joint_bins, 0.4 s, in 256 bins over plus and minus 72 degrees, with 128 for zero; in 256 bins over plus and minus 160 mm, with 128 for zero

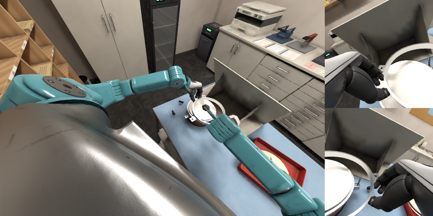R joints 50 10 -76 105 3 -105 110, 459 -2 136, 22 20 -95, 83 -55 8, 19, tips 14 30 125, 21 65 126, 4 62 125. L joints 35 41 -41 105 38 -59 43, 519 172 137, 4 -30 -95, -99 11 -8, 18, tips 15 -30 124, 21 -64 126, 4 -62 125. Torso joints 389. Base. Camera 96 48 614, 42 38 -82, 67 -74 0

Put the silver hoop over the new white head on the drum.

129 113 128 103 124 131 134 0 128 129 128 128 127 128 128 128 128 136 127 125 104 150 139 99 6 128 128 128 128 129 128 128 128 128 128 128 128 128
